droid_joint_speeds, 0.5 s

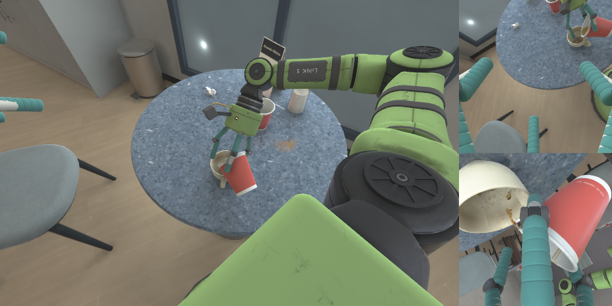R joints 80 81 -94 111 -52 72 -85, 341 -244 855, -22 65 -73, -96 -26 6, 78. L joints 80 30 -36 111 -85 88 4, 442 5 1147, 21 -75 -63, -96 -27 0, 102. Torso joints 645. Camera 106 -49 1306, 45 -39 -80, -66 -76 0

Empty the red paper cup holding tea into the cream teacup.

[-0.04, -0.08, -0.01, -0.15, 0.13, 0.08, 0.06, 0.25, 0.00, 0.00, 0.00, 0.00, 0.00, 0.00, 0.00, 0.00, 0.000]
